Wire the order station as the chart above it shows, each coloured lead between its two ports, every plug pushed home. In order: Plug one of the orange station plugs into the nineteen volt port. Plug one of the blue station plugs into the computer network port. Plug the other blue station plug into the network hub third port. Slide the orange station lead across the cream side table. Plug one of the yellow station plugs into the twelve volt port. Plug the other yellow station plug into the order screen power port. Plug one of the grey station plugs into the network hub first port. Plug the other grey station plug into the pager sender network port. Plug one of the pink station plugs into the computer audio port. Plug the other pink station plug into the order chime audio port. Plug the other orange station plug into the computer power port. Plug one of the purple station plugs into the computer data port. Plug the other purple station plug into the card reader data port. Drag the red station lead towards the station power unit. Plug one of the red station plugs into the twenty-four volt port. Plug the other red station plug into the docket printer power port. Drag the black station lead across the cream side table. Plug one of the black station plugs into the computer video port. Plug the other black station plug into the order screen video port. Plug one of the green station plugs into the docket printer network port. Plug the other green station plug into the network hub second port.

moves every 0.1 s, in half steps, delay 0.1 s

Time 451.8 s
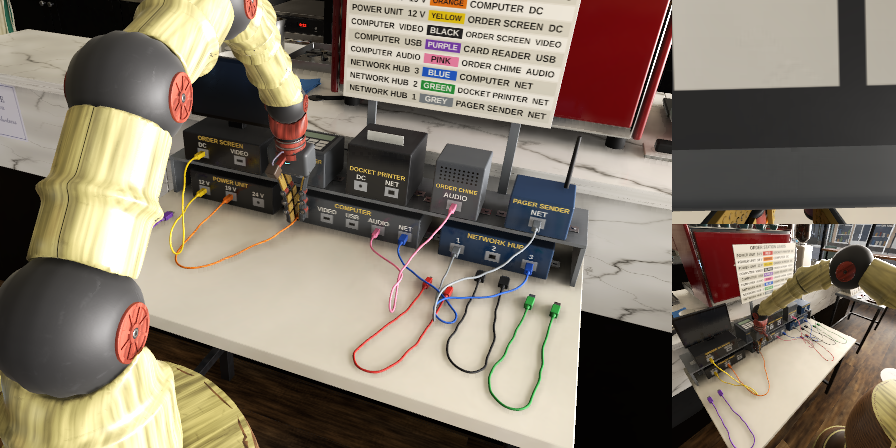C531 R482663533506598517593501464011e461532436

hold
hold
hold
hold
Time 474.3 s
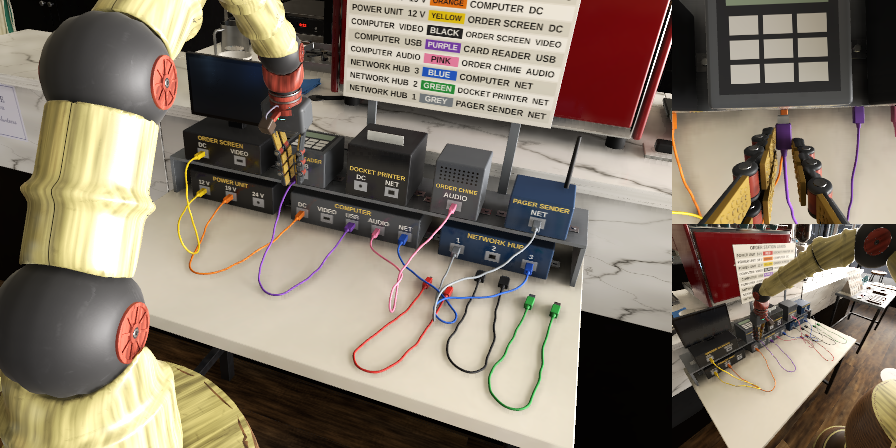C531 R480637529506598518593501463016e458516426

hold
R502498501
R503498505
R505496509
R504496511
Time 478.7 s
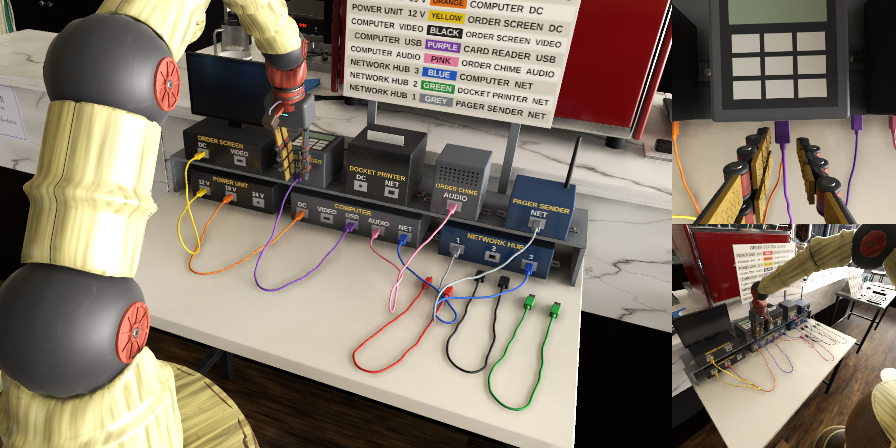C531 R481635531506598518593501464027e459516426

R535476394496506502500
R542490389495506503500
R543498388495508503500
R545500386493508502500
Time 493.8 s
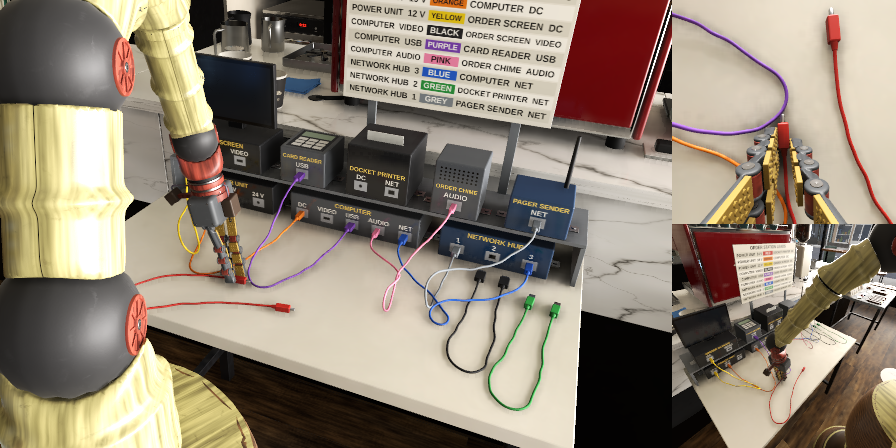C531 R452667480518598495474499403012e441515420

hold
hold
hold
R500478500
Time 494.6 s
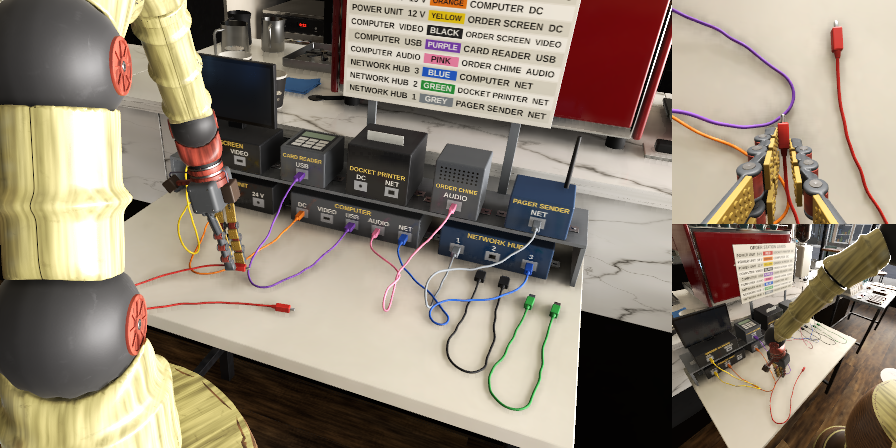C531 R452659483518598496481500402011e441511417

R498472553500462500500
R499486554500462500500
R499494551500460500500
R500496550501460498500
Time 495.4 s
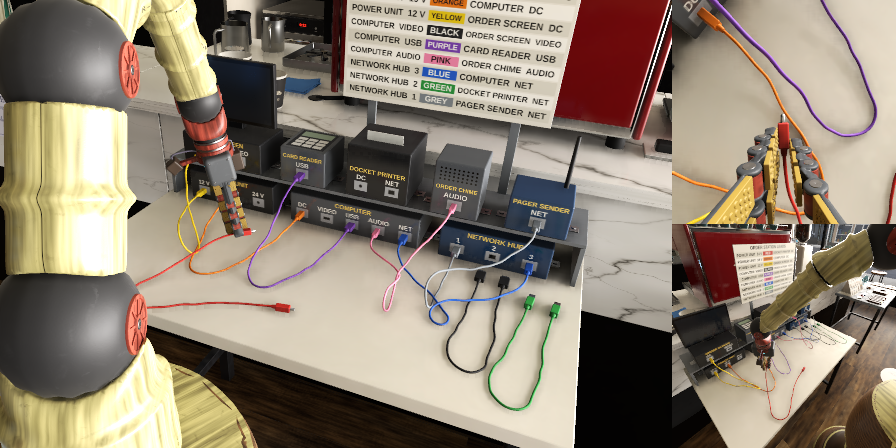C531 R452655504518598506535499406011e441514422

R500498544502460501500
R500502541502460501500
R500498544503462500500
R500500544501462498500
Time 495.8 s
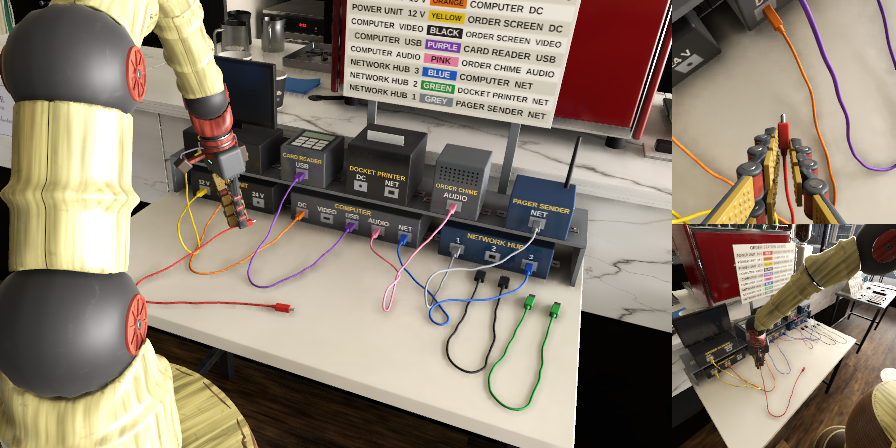C531 R452656513514598511560500420011e442517426

R500498547501460498500
R499500548502460501500
R499498551502462501500
R499498554502462501500
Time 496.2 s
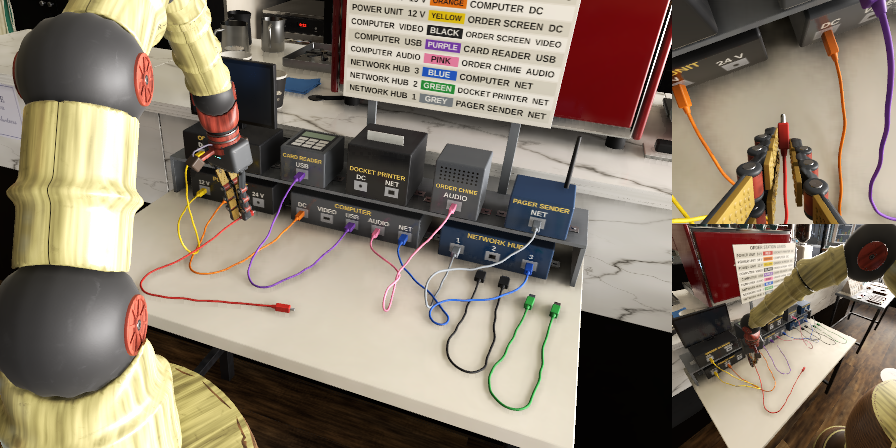C531 R452657524511598514579500439011e443521430

R500498557500464500500
R501494552502470501500
R501494543503478500500
R504502527503488500500
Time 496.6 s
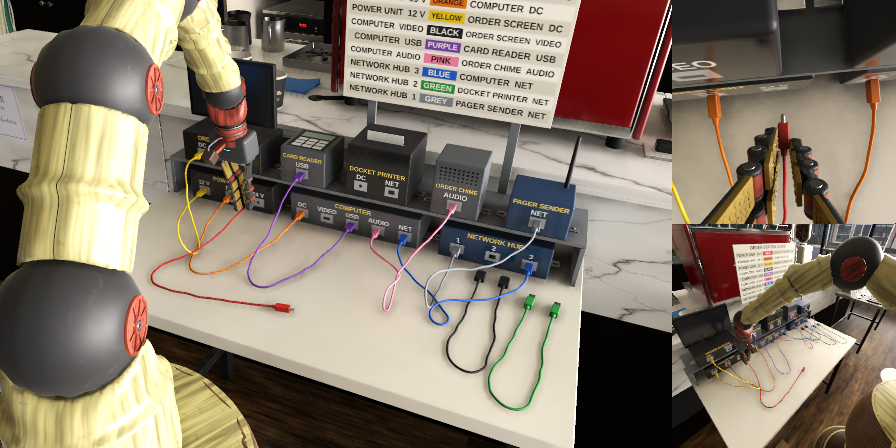C531 R452657535507598516591500459011e445528436

R504516517501494498500
R505524509
R504522508
R503512503502500501500
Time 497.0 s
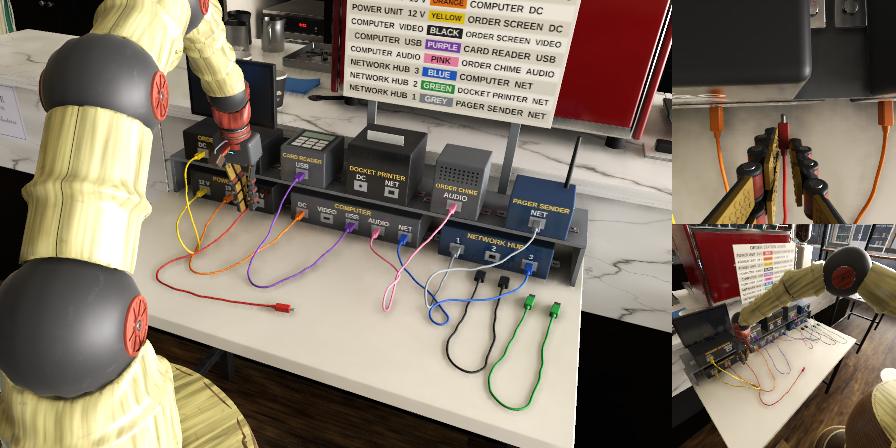C531 R453661539507598517593500463011e445532439

hold
hold
R498494496
hold
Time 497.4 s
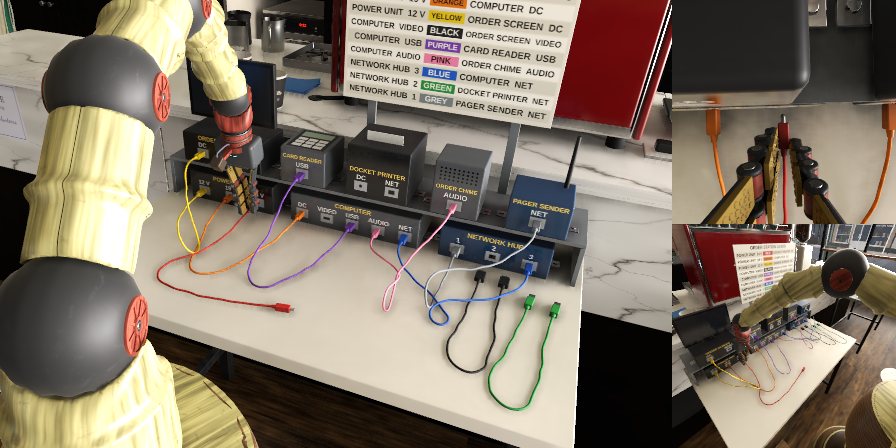C531 R453662539506598517593501463011e446533440

hold
R500496503
R502496507
R505496509
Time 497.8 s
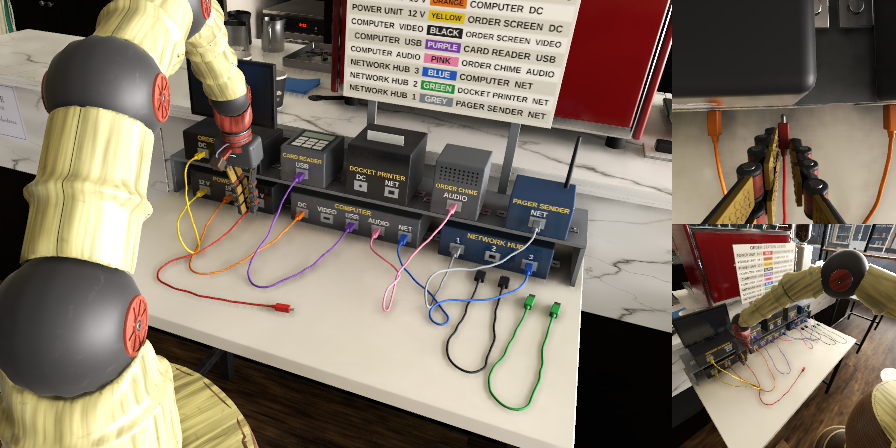C531 R453662540506598517593501463011e446534440

R505496509
R505496509
R504494511
R505494512
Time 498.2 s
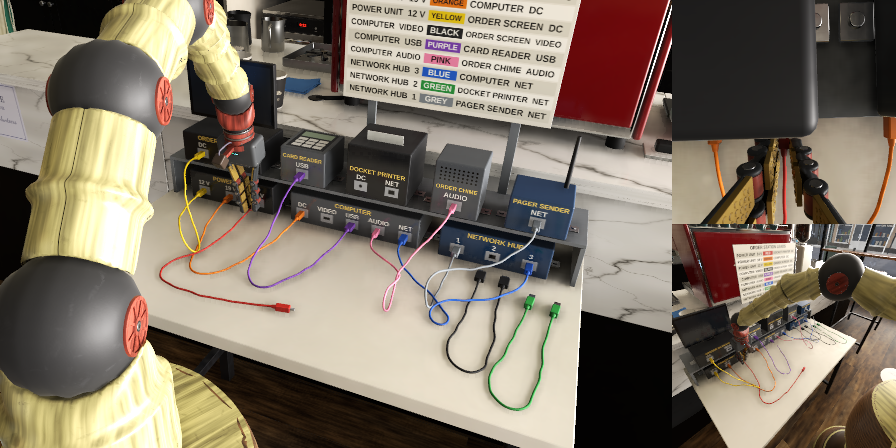C531 R454662542506598517593500463011e446536441

R507496516
R507496516
R506496515
hold
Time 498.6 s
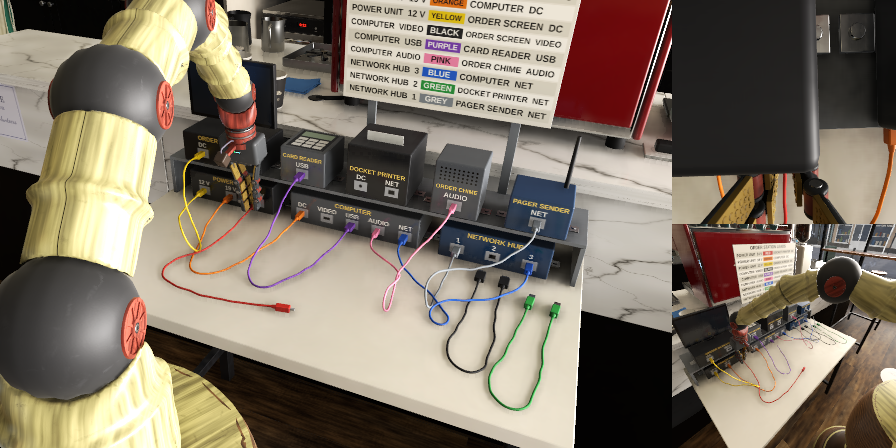C531 R454662544506599516593500463011e447538443

hold
R502494501
R500494497
R498494496
hold
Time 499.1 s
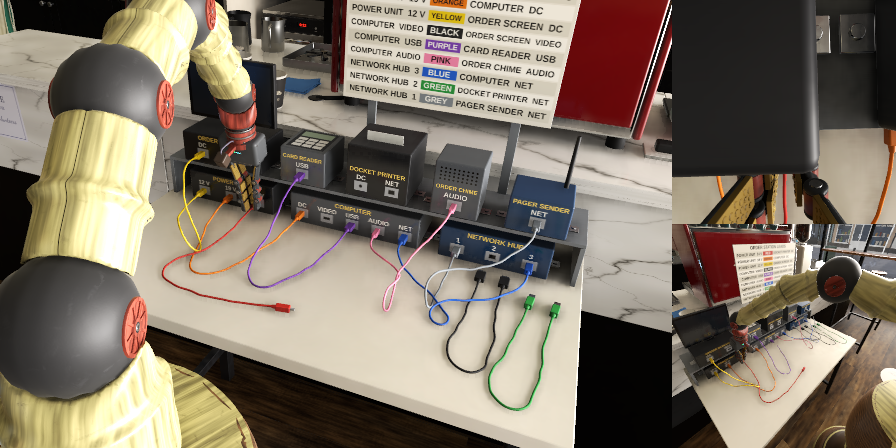C531 R454662543506598517593501463011e447537442

hold
R500494497501500498511
hold
hold
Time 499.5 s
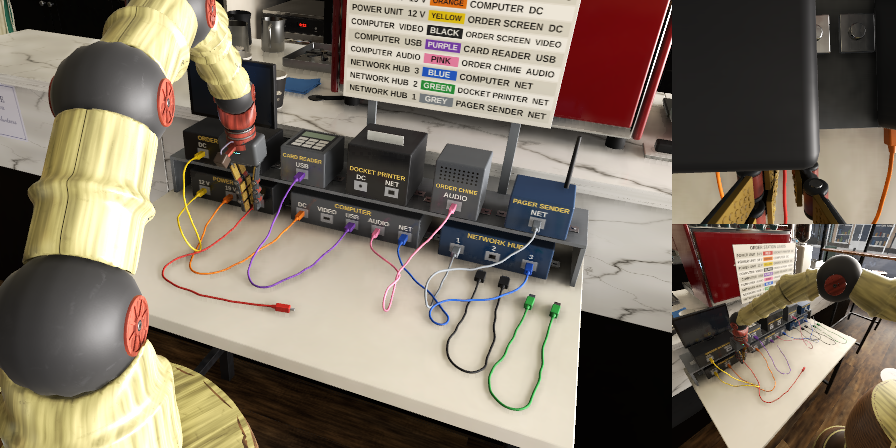C531 R454662543507598517593500463011e446537442

hold
hold
R499498494
R499486494
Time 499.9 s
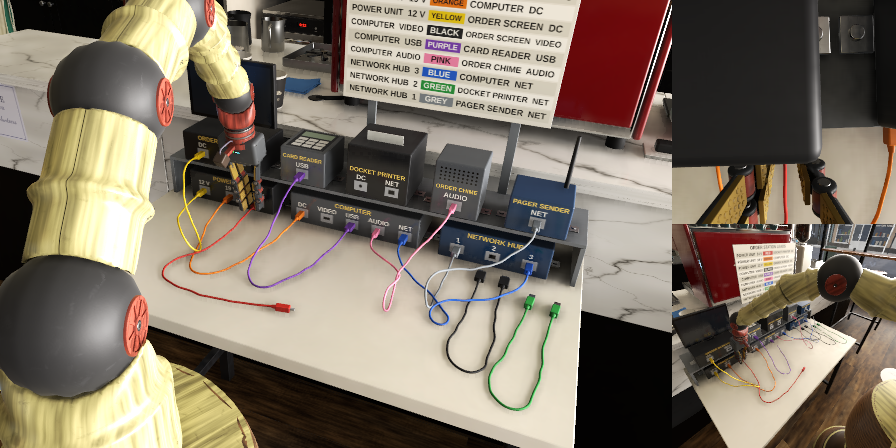C531 R454662543507598517593500463022e446536442

R499466494
R498436493500504500500
R498410490500512500500
R500392482500520500514
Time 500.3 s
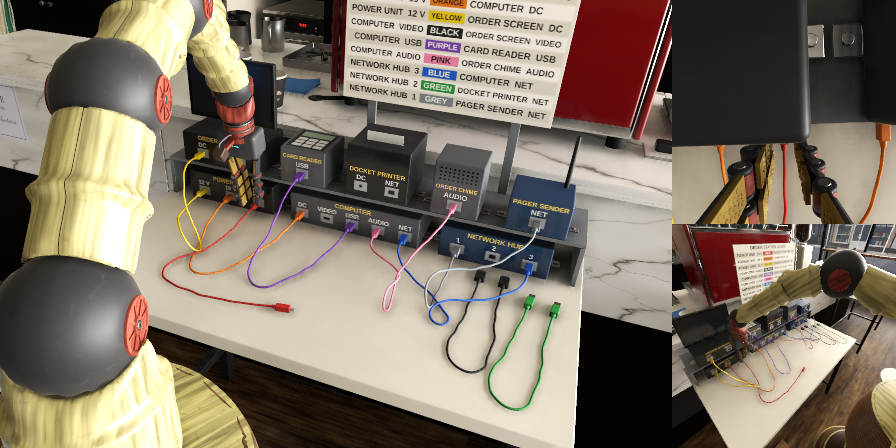C531 R454657543507598517593500462022e446533440

R501386470500526500500
R508402447500532500500
R518430419499536502500
R526460400499538502500
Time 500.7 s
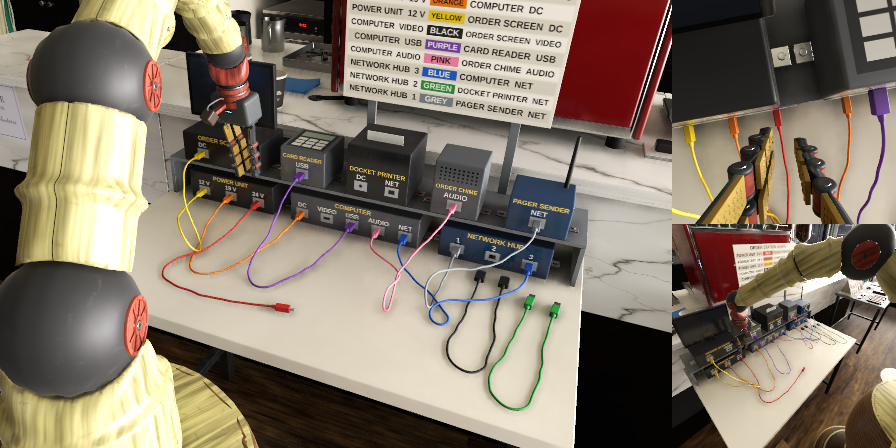C531 R454636537510598517585500447022e445519431

R528480394498540499500
R527494392497540500500
R526500397497540500500
R526498400497542500500
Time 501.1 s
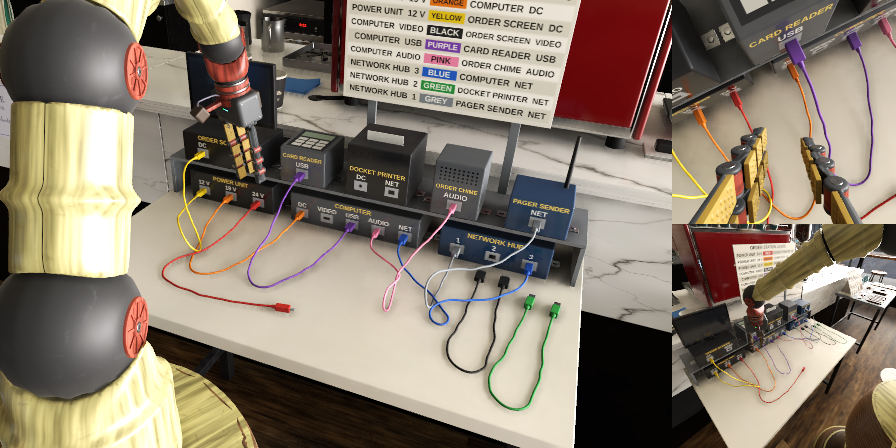C531 R459631519513598514570501428036e446507417

R526498400498542499500
R526496400498540499500
R524498398497540500500
R523498400497540500500
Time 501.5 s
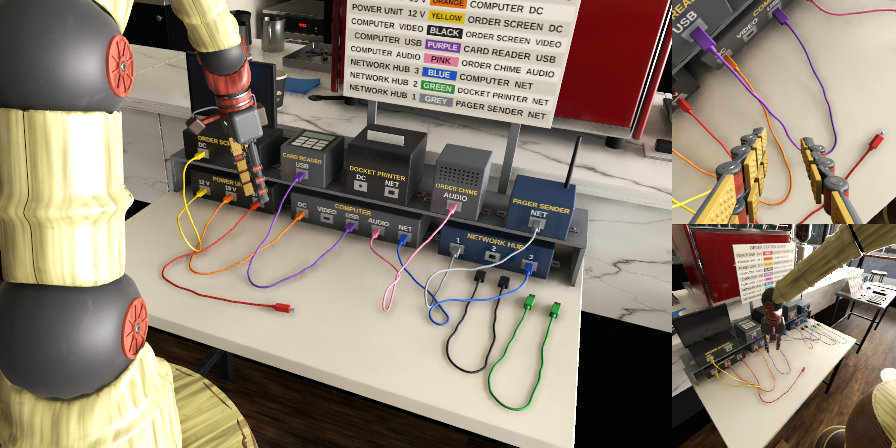C531 R465631497517598509544501410036e447499406

R524498398498542499500
R527502395498540499500
R528508391497540500500
R526528400499538502500
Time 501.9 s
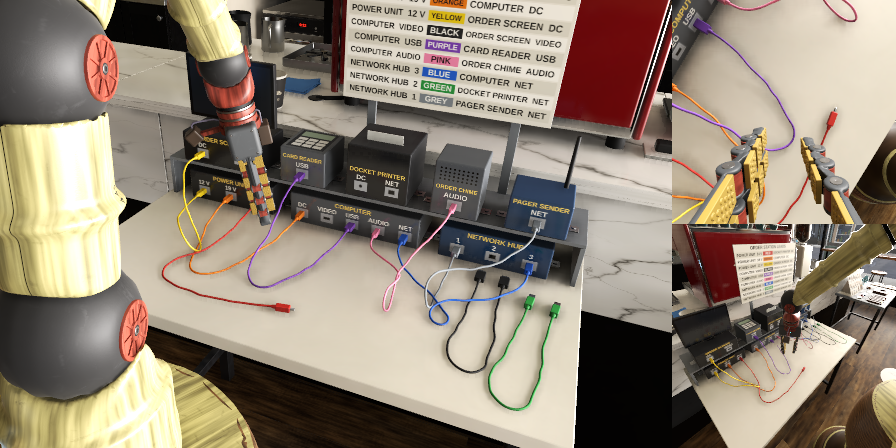C531 R470631477519598504517501401036e448494395

R521558418500536500500
R512582445498532499500
R504594473497528500500
R501584493498520499500
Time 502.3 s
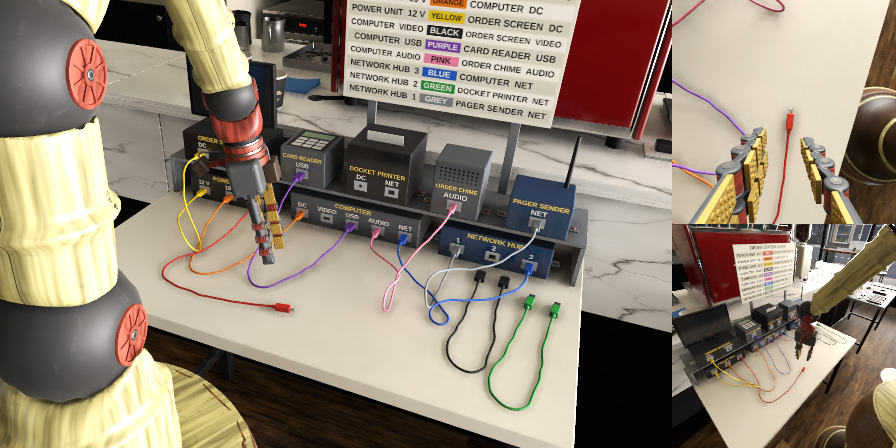C531 R474640461518598499494501400036e450495393

R500562497500514500500
R498532496
hold
Re503498521
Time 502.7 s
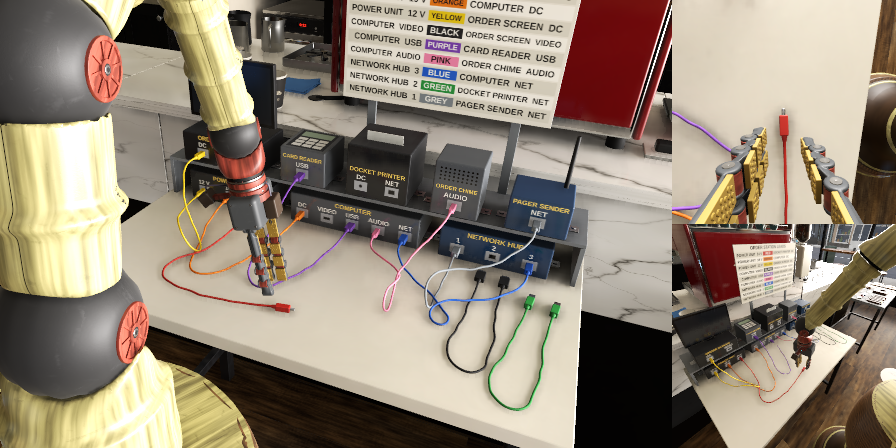C531 R474656459518598495480499402036e452502402

hold
hold
hold
R505512497500502500482
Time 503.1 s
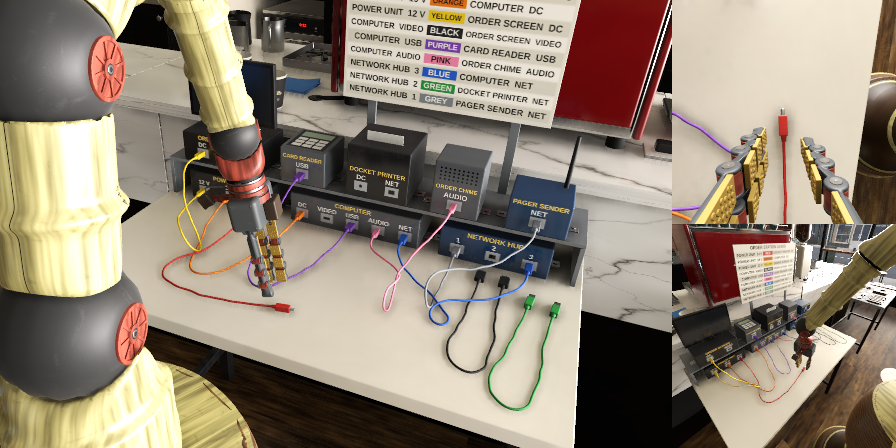C531 R474656459518598496480499402036e452502403

R508526496
R508542496
R507544498e509530539
R505538497e506526534
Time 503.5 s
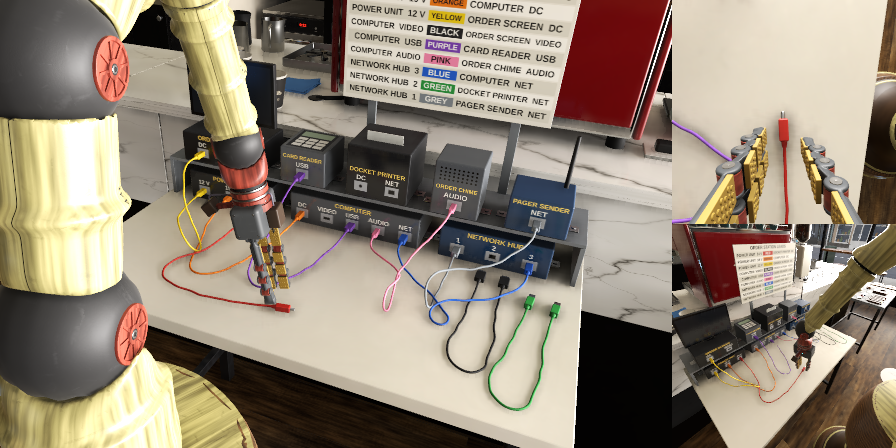C531 R475661459518598495479499402035e453505406

R503522497e502518523
R500510497e500512513
Re499506507
hold
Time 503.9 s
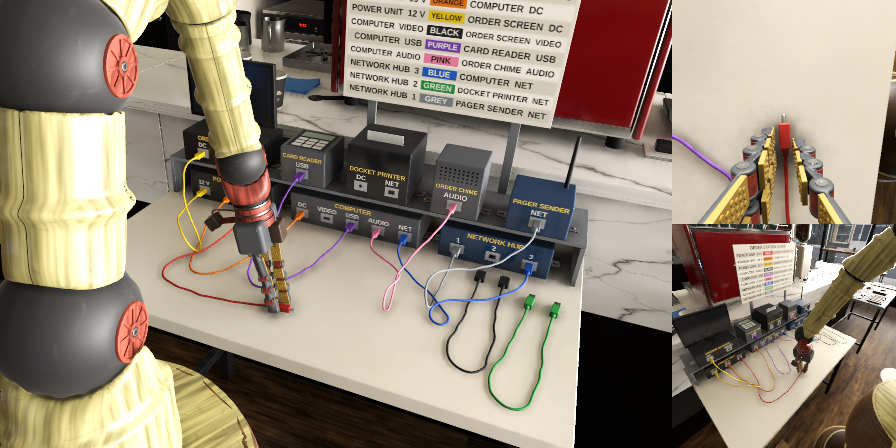C531 R476668459518598495479499402018e454508410

R500498497500500500482
hold
hold
hold
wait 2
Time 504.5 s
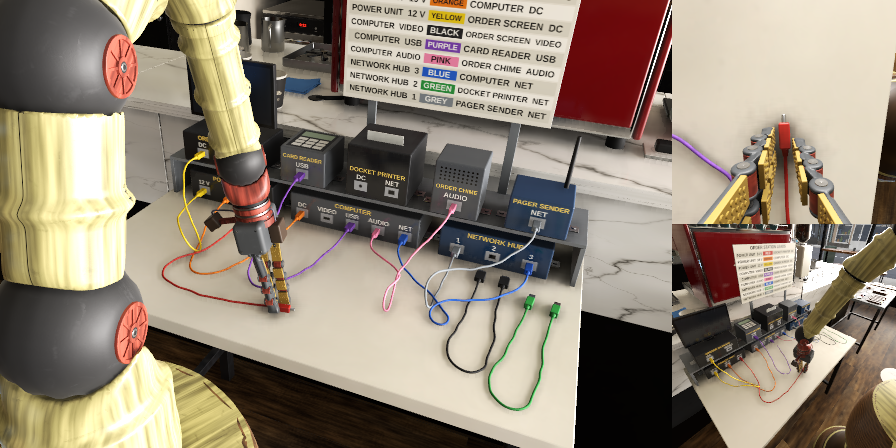C531 R476668459518598495479499402018e454508410

hold
hold
hold
hold
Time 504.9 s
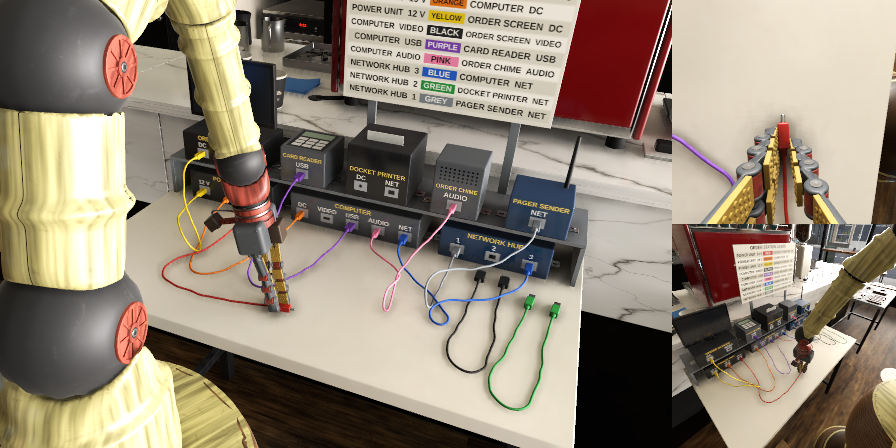C531 R476668459518598495479499402011e454508410

R507478501
R515458504500498500500
R524436515500486500500
R531430523500474500500
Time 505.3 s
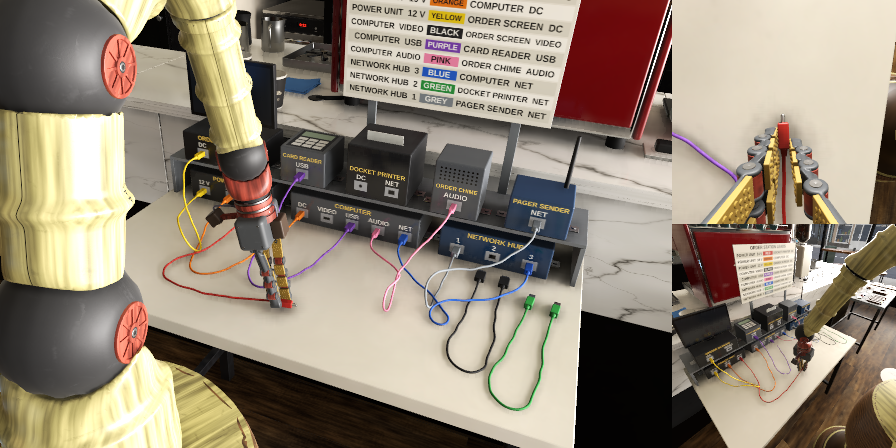C531 R476666459518598496479499402011e454506408

R533432532500466500500
R535444536500462500500
R532454540501460498500
R531462541501460498500
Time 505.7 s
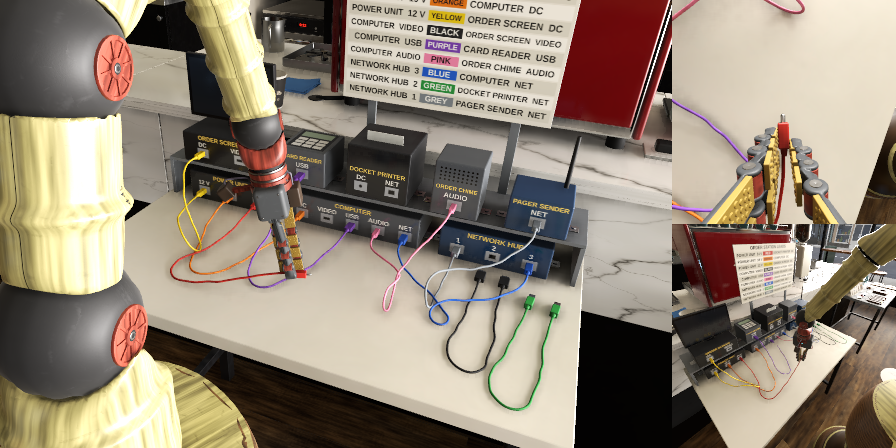C531 R483652466518598500502499400011e456500403

R528470541500462500500
R528474544500462500500
R528478544501462498500
R528478541501462498500
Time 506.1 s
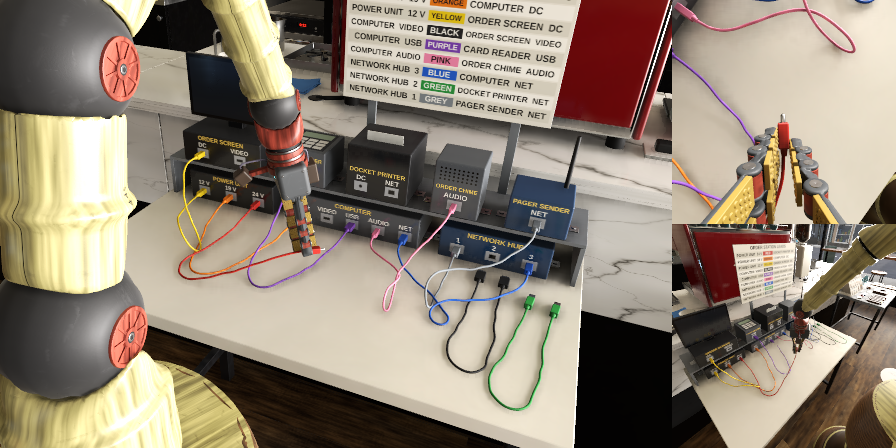C531 R489646474518598504526500403011e459499403

R527478540501460498500
R525476542500460500500
R527476543502462501500
R527478540502462501500
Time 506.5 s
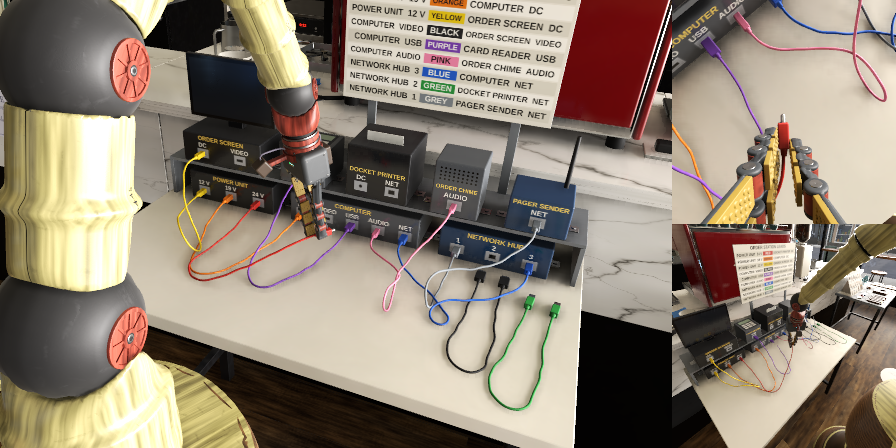C531 R495642484516598510554500416011e461500405

R528478544503460500500
R528478544501460498500
R530476548501462498500
R530476551500462500500
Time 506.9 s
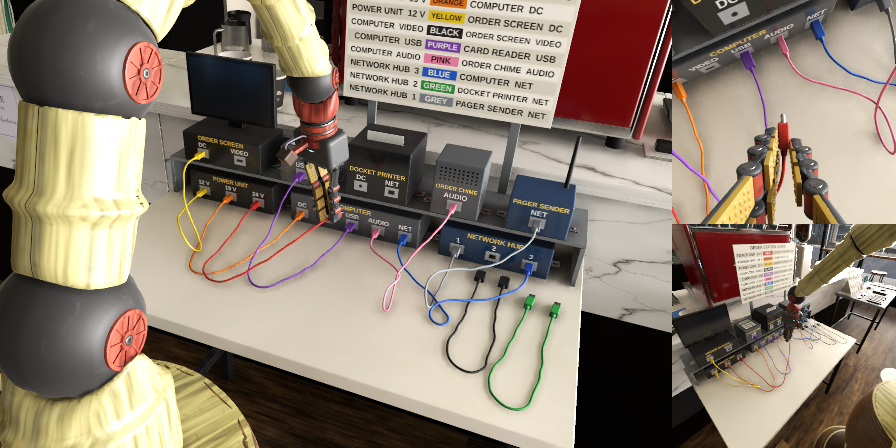C531 R501638493512598514575500434011e465502407

R532482555500464500500
R535488558501466498500
R533504558503474500500
R525512557503482500500
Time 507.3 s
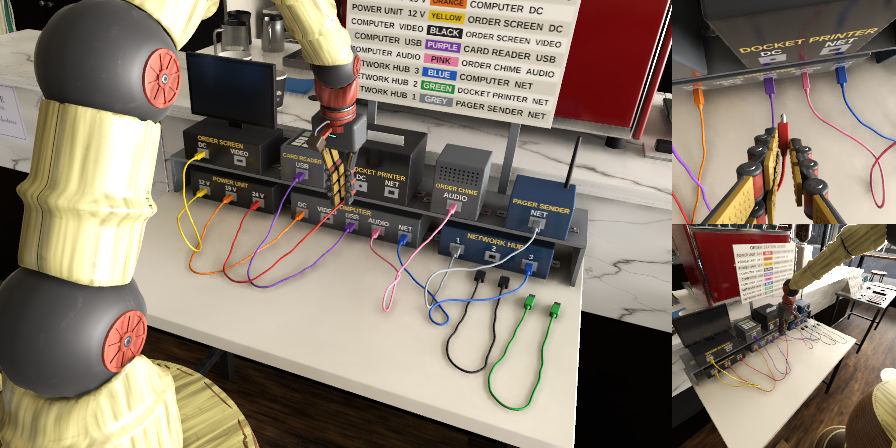C531 R506635503508598516588500453011e470506413

R518512544
R513502531
R506494515
hold
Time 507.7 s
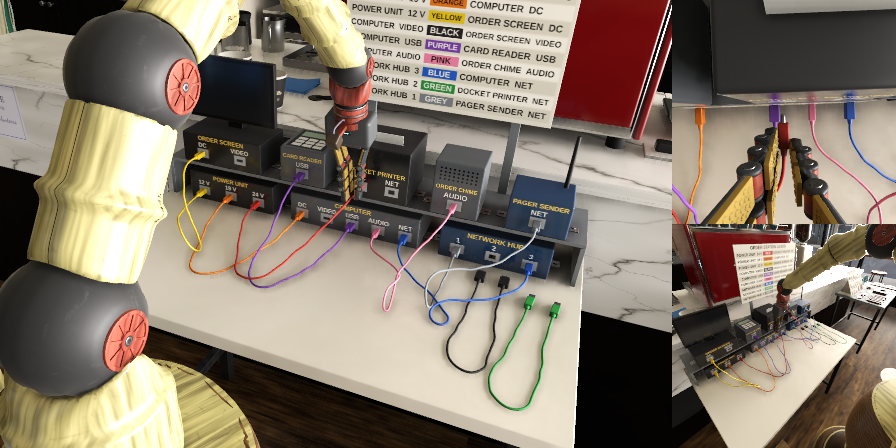C531 R512638514506598517593500463011e473513420

R500496497
hold
hold
hold
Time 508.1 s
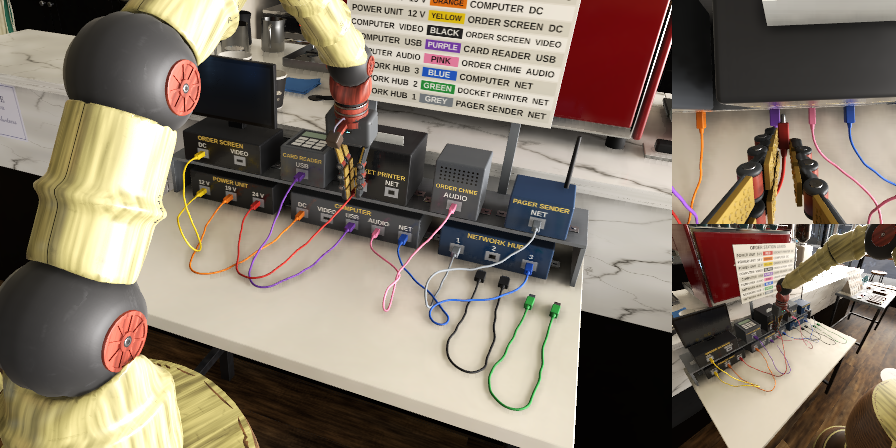C531 R512637516507598518593500463011e473513420

R502496501
R503496505500498500500
R505496509
R504496511
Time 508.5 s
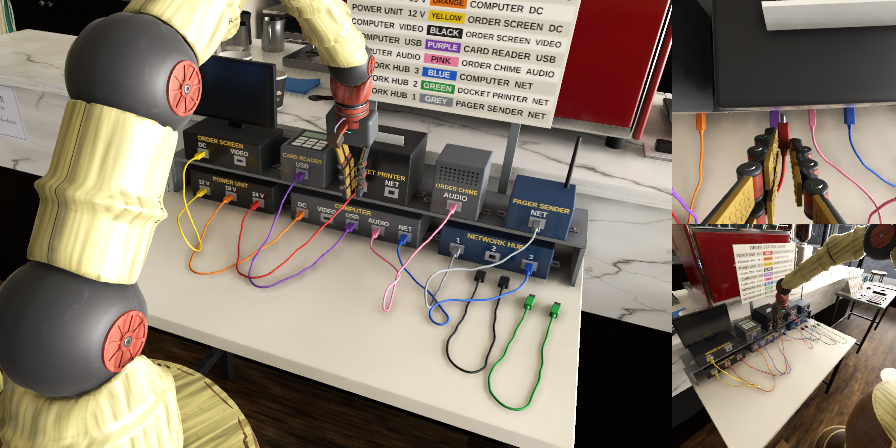C531 R512638517507598518593500463011e473514421

R505496509
R505496509
R507496514
R507496516
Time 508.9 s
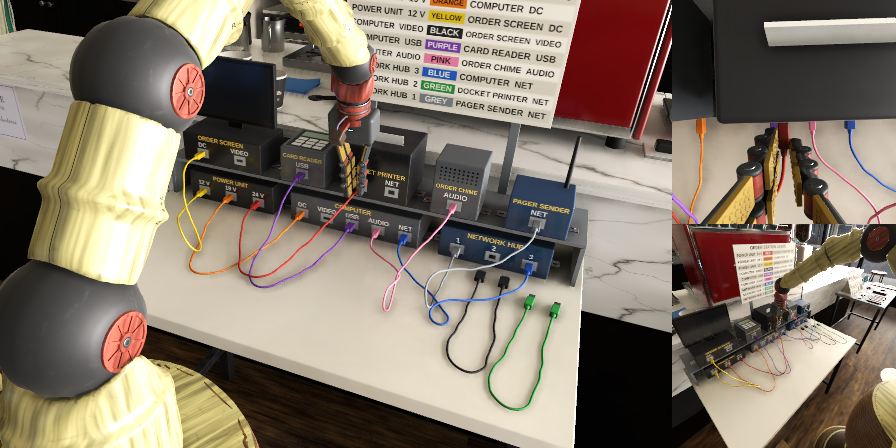C531 R513638518506598517593500463011e474516422

R507496516
R507498516
hold
R504496508
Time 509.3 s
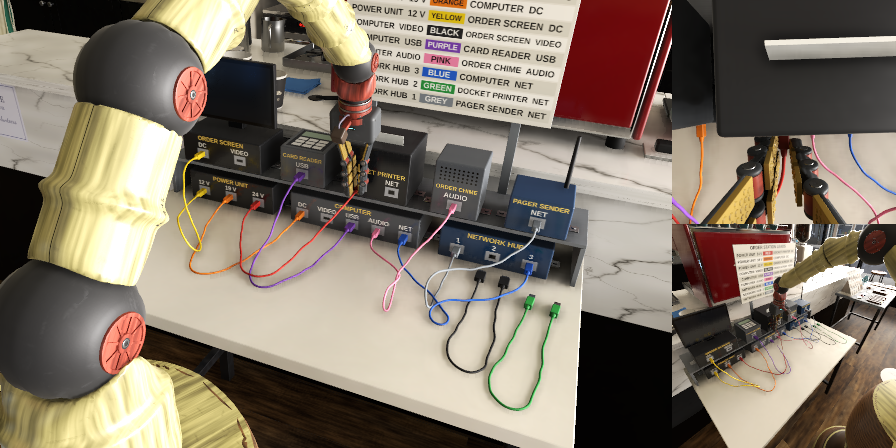C531 R514638520506598516593500463011e475517424

R503496503
R500496497
R498496496
hold
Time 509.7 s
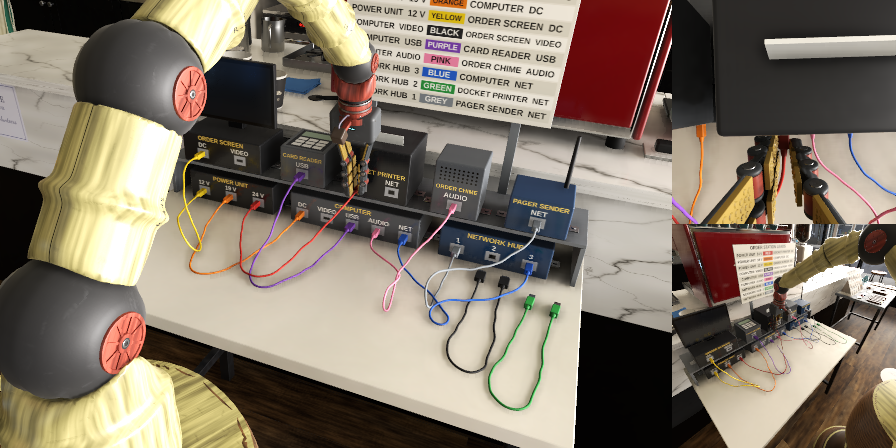C531 R514638520506598517593500464011e475517423

hold
R500496497500500500511
hold
hold
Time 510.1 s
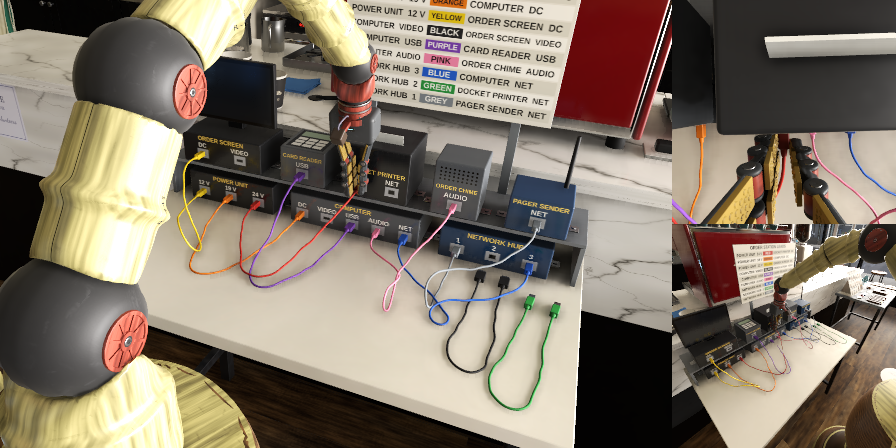C531 R514638520507598517593500463011e474516423

hold
hold
hold
R499486492
